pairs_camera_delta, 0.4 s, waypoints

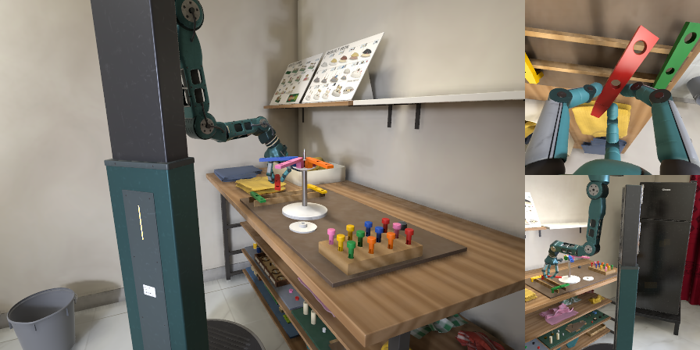R 57 16 1295, 0 91 41, -100 -2 4, 30, tips 0 -26 152, 19 11 151, -19 11 151. Base. Camera 401, -3 -98 -21

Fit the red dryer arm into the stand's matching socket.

position x=-21 y=-10 z=+2 rotation rx=+14.0 ry=+30.1 rz=+12.4 grip=-15 thumb thumb_x=+0 thumb_y=+8 thumb_z=-3 index index_x=+0 index_y=-1 index_z=+0 middle middle_x=+1 middle_y=-4 middle_z=-1 | base forward=+0 left=+0 turn_left=+0.0
